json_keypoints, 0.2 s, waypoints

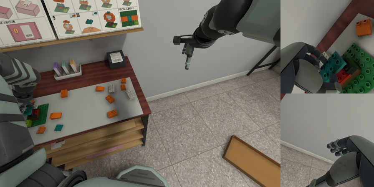R 550 -115 1104, 0 0 -100, 100 0 0, 81, tips 13 -10 103, 18 89 104, 3 90 105, -11 90 102. L 347 611 867, -1 0 -100, 44 -90 -1, 16, tips 14 -20 91, 14 -59 91, 5 -38 53, -8 -37 47. Base. Camera 128 12 1398, 60 8 -79, 14 -99 0
{"right": {"points": [549.9, -115.3, 1224.2, 499.4, -115.4, 1104.3, 600.0, -115.4, 1104.1], "thumb": [12.5, -10.3, 103.3], "index": [17.8, 89.0, 104.3], "middle": [3.3, 89.6, 105.3], "ring": [-10.6, 89.9, 102.2]}, "left": {"points": [348.7, 610.1, 986.9, 355.2, 594.4, 866.7, 339.4, 626.9, 867.0], "thumb": [14.0, -20.0, 90.9], "index": [13.9, -59.5, 91.3], "middle": [5.3, -38.1, 53.0], "ring": [-8.3, -36.5, 46.7]}, "base": [0.0, 0.0, 0.000]}

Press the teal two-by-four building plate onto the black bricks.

{"right": {"points": [550.2, -115.2, 1224.0, 499.6, -115.4, 1104.1, 600.2, -115.4, 1103.9]}, "left": {"points": [348.6, 609.5, 985.7, 352.2, 600.4, 865.7, 343.0, 619.5, 865.8], "thumb": [15.0, -32.2, 86.4], "index": [15.5, -47.0, 86.6], "ring": [-8.3, -36.6, 46.6]}}
